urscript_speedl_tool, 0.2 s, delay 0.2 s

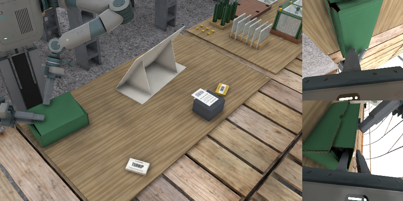R -469 985 931, 98 20 4, 20 -96 -19, 24. L -460 950 1011, -19 77 -61, 68 -34 -65, 0. Base. Camera 1083, 1 68 73, 100 -2 0

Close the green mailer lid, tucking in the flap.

speedl(in_tool([0.001, 0.000, -0.150, 0.00, 0.00, 0.00]), a=5) # right
rq_move(206) # right
speedl(in_tool([-0.001, 0.000, 0.001, 0.00, 0.00, 0.00]), a=5) # left
rq_move(254) # left
set_base([0.000, 0.000, 0.00])
